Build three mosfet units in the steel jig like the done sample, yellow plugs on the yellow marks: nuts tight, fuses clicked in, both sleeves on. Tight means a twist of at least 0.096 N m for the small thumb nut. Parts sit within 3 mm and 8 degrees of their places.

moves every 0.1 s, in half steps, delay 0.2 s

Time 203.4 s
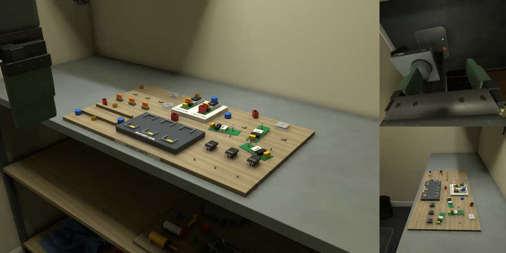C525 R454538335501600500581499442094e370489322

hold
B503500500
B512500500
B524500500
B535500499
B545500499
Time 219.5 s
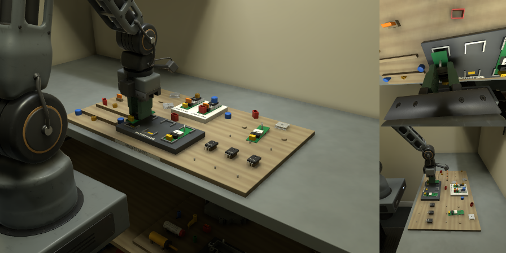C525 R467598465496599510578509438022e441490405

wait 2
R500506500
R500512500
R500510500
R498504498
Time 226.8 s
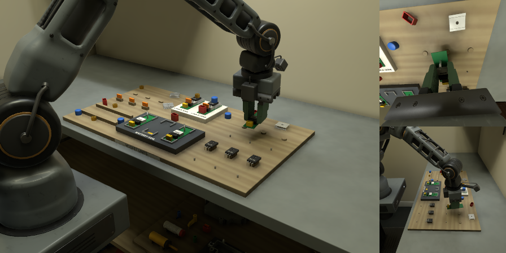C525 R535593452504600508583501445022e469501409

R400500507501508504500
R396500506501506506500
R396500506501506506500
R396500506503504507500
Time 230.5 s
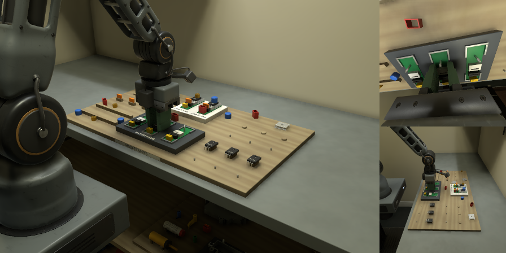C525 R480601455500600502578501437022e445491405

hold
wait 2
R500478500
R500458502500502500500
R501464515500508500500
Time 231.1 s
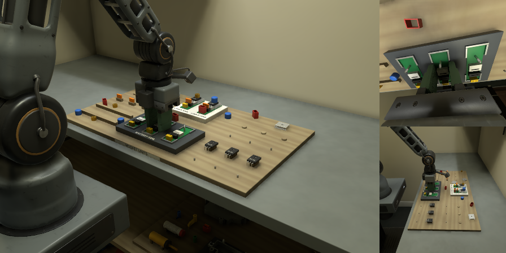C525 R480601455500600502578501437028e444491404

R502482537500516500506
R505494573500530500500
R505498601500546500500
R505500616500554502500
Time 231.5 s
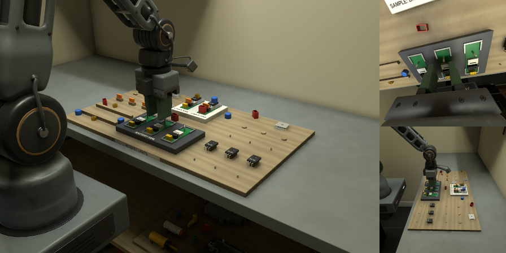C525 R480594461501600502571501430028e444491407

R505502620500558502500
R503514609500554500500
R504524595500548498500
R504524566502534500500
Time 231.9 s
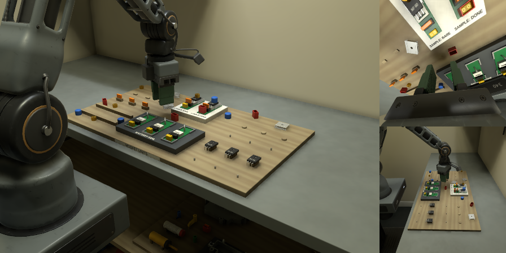C525 R481594486500600501537501407034e449500424

R502518539502520500500
R502508519502510500500
hold
R500500498
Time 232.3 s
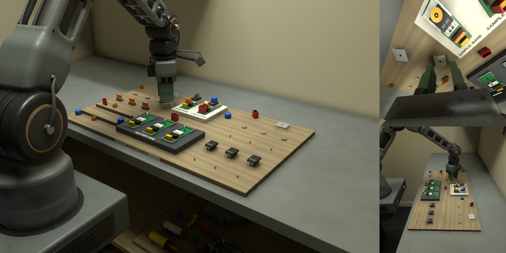C525 R481599499500600501516501401034e451506432

hold
hold
hold
R500514500
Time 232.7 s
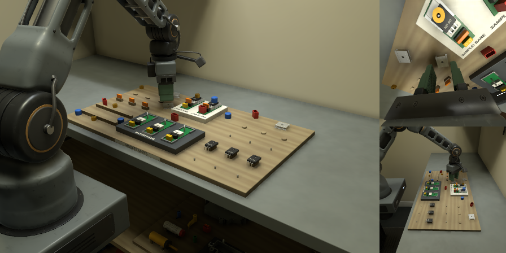C525 R481599499500600501515501401034e452506432

R500528500
R500528498
R500518498
R500510500
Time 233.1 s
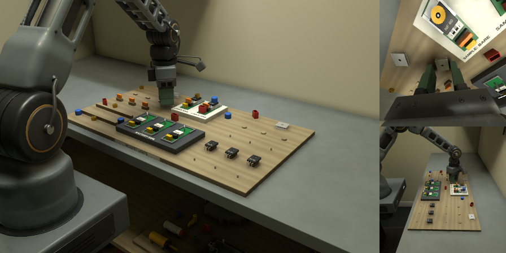C525 R481603499500600501515501401034e452508433

R500506500
R500504500
hold
hold
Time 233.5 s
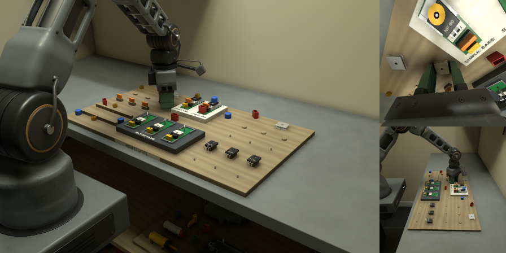C525 R481605499500600501515501401034e453508434

R500498500500500498466
hold
R500500500500500500500
hold
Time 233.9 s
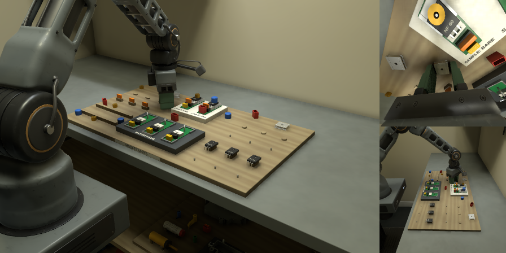C525 R481605499501600501515501401034e452508434

hold
hold
hold
hold
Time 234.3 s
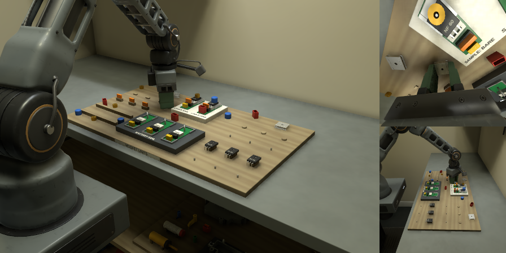C525 R481605499501600501515501401025e452508434

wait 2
R500478500
R500456498500498500500
R499442484500492500500
R499440465500482500500
R502462435500464500500
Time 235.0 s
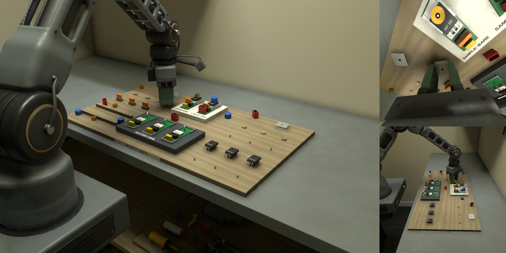C525 R481599499501600502517501401025e451505430

R502488406498450500500
R503500392498444500500
R501500390500442500500
R501500400500448502500
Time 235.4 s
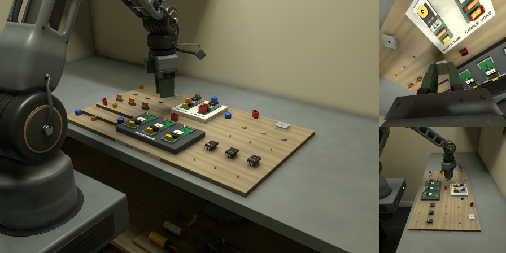C525 R482592482501600502545501411025e448495416

R502500415498456500500
R503500439498470500500
R500502463498482500500
R499508484
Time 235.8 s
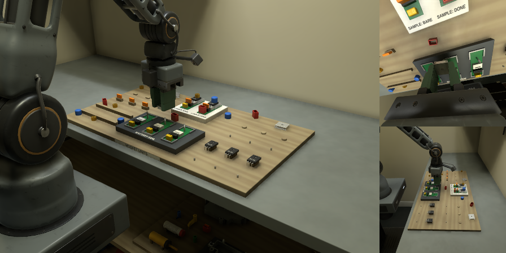C525 R482592462501600502574501433025e444491404

R501512496500498500500
hold
hold
R500500500
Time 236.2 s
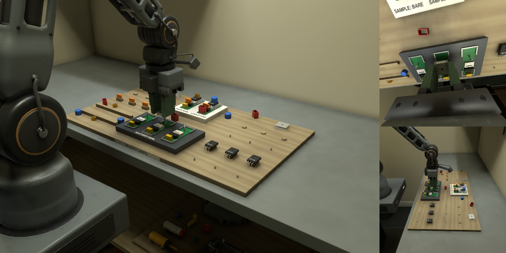C525 R482594458500600502578501437025e444490404

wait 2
R500504500
R500510500
R500512500
R500512500
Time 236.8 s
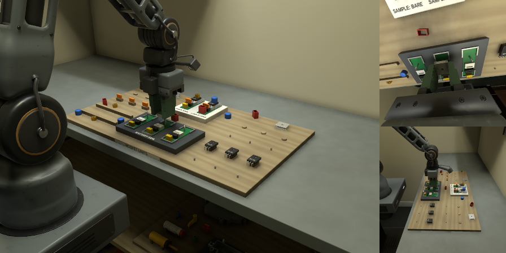C525 R482595458500600502578501437025e445491404

R500516500
R502518500
R502516500
R500512500
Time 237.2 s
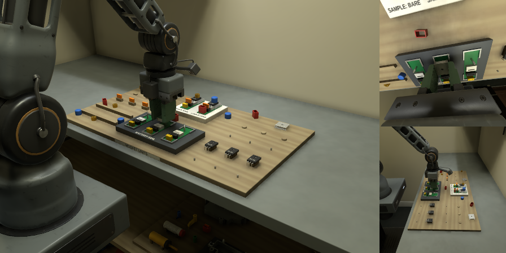C525 R482598458500600502578501437025e446492406

R500508500
R500504500
R500502500
hold
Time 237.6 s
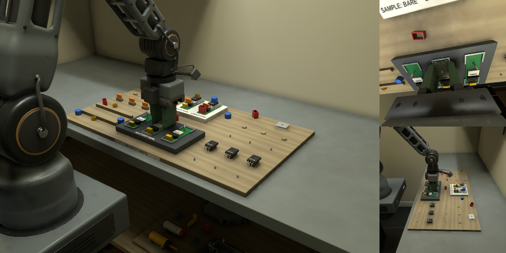C525 R483600458500600502578501437025e447492407

hold
R500502500500500500510
R500502500500500500507
hold
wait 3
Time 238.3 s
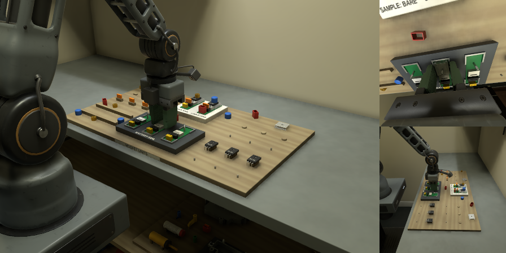C525 R483601458500600502578501437035e447492408

hold
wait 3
R500478500
R500460502500502500500
R501470515500506500500
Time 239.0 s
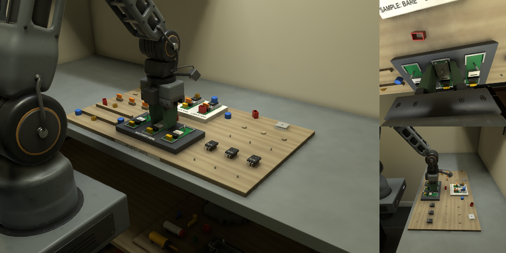C525 R483600458500600501578501437032e446492407

R503492533500512500503
R505502562500524500500
R506500587500536500500
R507500602500542500500
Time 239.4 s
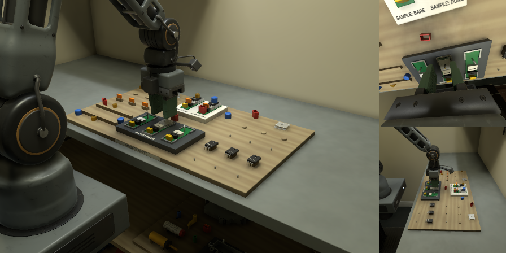C525 R483595464501600502573501432032e447493409

R508500606500546500500
R508500606500548500500
R508500606502548500500
R508500606502548500500
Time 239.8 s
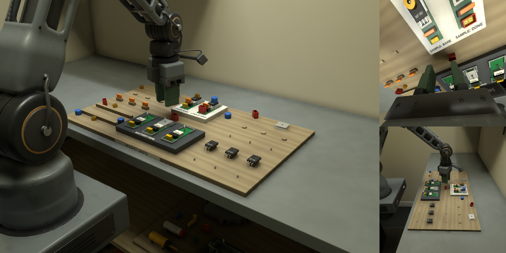C525 R484595486501600501547500411035e451501424

R506502604500550500500
R506510595500546500500
R507516581502538500500
R506518559502528500500
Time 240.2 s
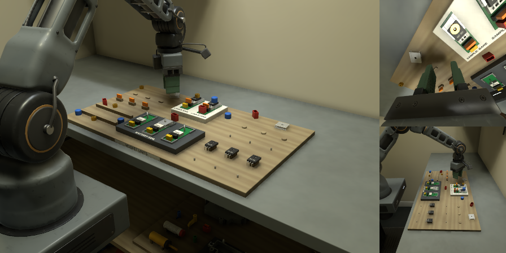C525 R485595509500600500511500401035e454514439

R503516535502518498500
R501510515
R501502504
R502500500500500500500
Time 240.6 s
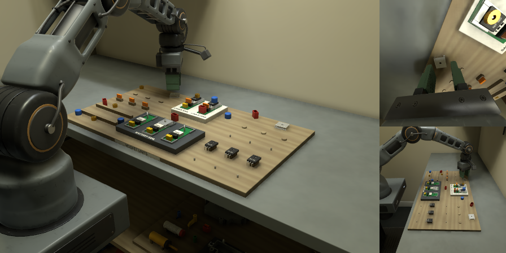C525 R486599520501600501492501400035e455522445

hold
hold
hold
hold
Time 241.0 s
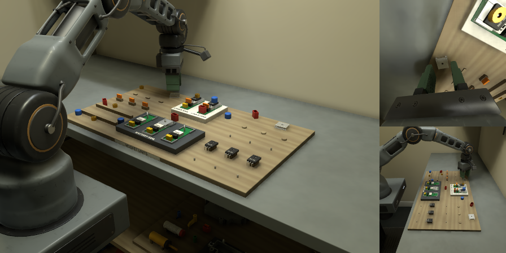C525 R486599521501600501492501400035e455522445

R500514500
R500526500
R500526500
R500520500
R500512500
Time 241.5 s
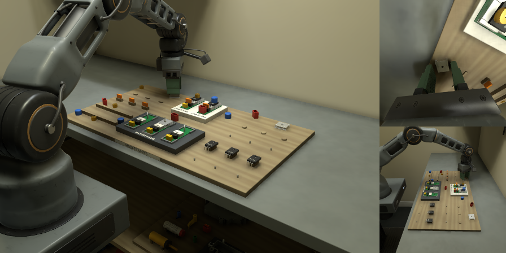C525 R486603521501600501492501400035e456524446

R500506500
hold
R500500500500500500465
hold
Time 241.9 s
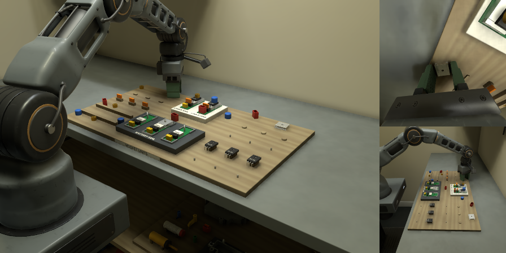C525 R486605521501600501492501400035e456525447

hold
hold
hold
hold
hold
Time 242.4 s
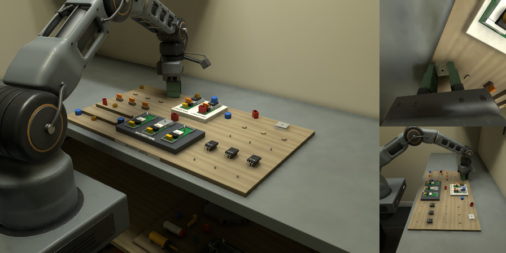C525 R486605521501600501492501400025e456525447

hold
R500478500
R498456498500498500500
R495442485500492500500
R491442467500482500500
R481462437500466500500
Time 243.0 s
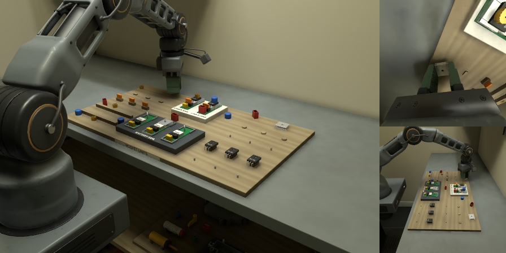C525 R486599520501600501494501400025e455520444

R473488408500452500500
R470498395498444500500
R468500391498440502500
R467500390498440502500
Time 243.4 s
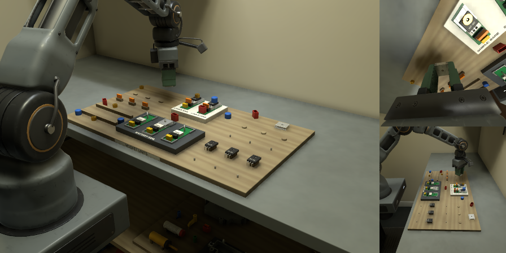C525 R481592504501600502523502403025e450505430

R468500393498442500500
R470500401498448500500
R476500415500456500500
R482500441500468500500
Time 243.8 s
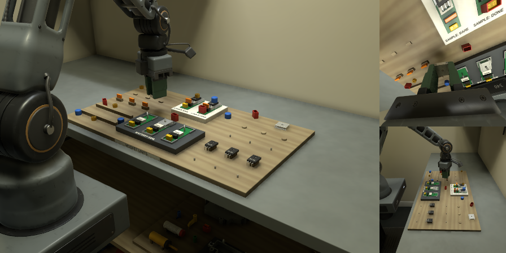C525 R474592481501600502563501422025e444494414

R489502465498482500500
R495508485498492502500
R499512496
hold
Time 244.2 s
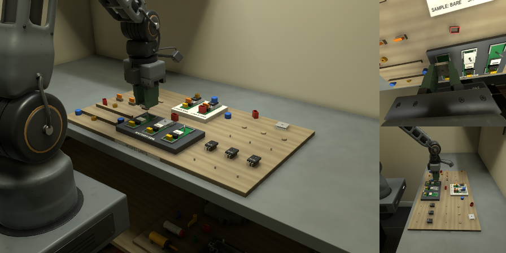C525 R471592469501600501577500437025e442491408

hold
R500500500
hold
hold
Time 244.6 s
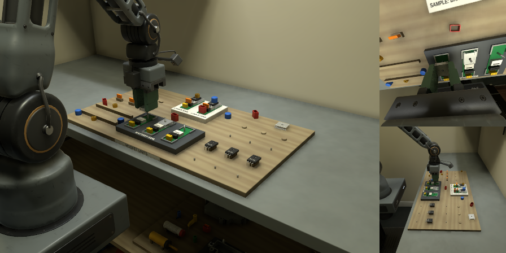C525 R471594469500600501578501437025e442491408

hold
R500504500500500498500
R502510500
R500512500
R500512500502500500500
R500516500
